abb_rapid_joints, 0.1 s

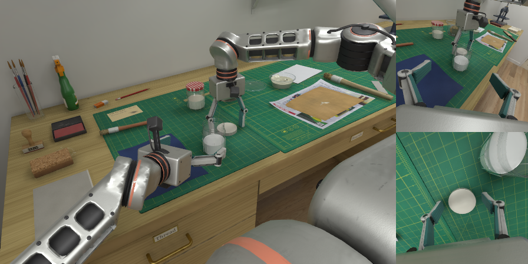R joints 107 7 -104 55 -107 104 -158, 687 -78 20, 0 0 -100, 13 99 0, 100. L joints 61 64 -59 134 -130 36 11, 545 118 105, 55 -76 -34, -81 -59 0, 144. Torso joints 228. Camera 39 363 509, 75 -38 -54, -49 -87 -6
T_ROB_R: MoveAbsJ [106.8,6.7,-103.6,55.0,-107.2,103.7,-158.2], vmax, fine, tool0;
T_ROB_R: g_MoveTo 99.8;
T_ROB_L: MoveAbsJ [60.7,64.4,-58.5,134.1,-130.3,35.6,11.4], vmax, fine, tool0;
T_ROB_L: g_MoveTo 144.0;
Set_torso [228.4];

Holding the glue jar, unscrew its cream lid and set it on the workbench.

T_ROB_R: MoveAbsJ [108.0,6.6,-103.6,54.8,-106.9,104.9,-159.0], vmax, fine, tool0;
T_ROB_L: MoveAbsJ [60.6,64.5,-58.5,134.2,-130.3,35.6,11.5], vmax, fine, tool0;
